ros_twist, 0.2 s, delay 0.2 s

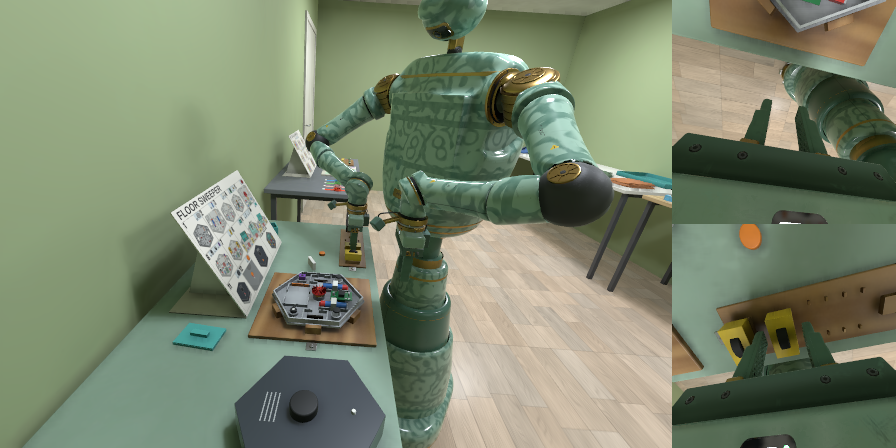R 207 -134 45, 1 -1 -100, -50 -87 0, 46. L 252 179 122, 0 0 -100, -50 -87 0, 32. Base. Camera 725 675 512, -45 -81 -38, -89 46 6

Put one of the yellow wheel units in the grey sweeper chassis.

right_twist: {linear: {x: -0.002, y: 0.000, z: -0.002}, angular: {x: 0.00, y: 0.00, z: 0.00}}
right_gripper: {position: 0.010}
left_twist: {linear: {x: 0.000, y: 0.000, z: 0.000}, angular: {x: 0.00, y: 0.00, z: 0.00}}
left_gripper: {position: 0.032}
cmd_vel: {linear: {x: 0.000, y: 0.000}, angular: {z: 0.00}}
